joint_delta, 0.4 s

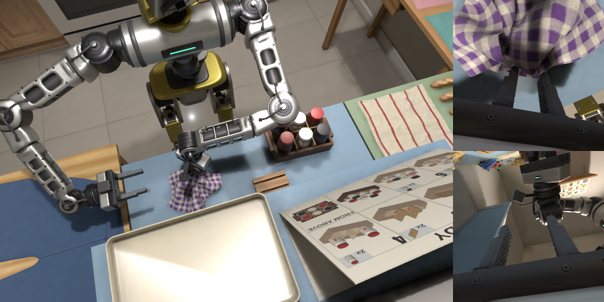R joints 72 73 -107 91 5 74 -126, 376 -229 1000, 0 100 0, -100 0 0, 51. L joints 74 4 -102 97 73 -79 50, 326 -59 851, 0 0 -100, -71 -70 1, 28. Torso joints 449. Base. Camera 713 -22 1849, -38 7 -92, 28 96 -4

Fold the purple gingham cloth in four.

L489498493488490510494500
